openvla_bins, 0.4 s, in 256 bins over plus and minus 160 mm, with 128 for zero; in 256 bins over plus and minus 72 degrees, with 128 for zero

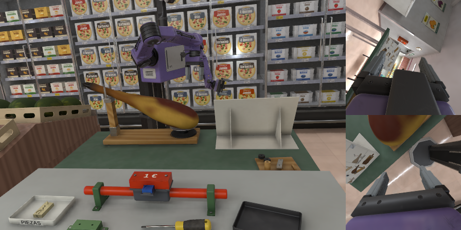R 126 -218 1606, 0 98 18, -76 -12 64, 85. L 408 -201 2016, 55 22 -81, 22 -97 -12, 94. Base. Camera 1383, -9 -95 -29

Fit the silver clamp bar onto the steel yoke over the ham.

128 128 128 128 128 128 229 128 128 128 128 128 128 255 225 127 126
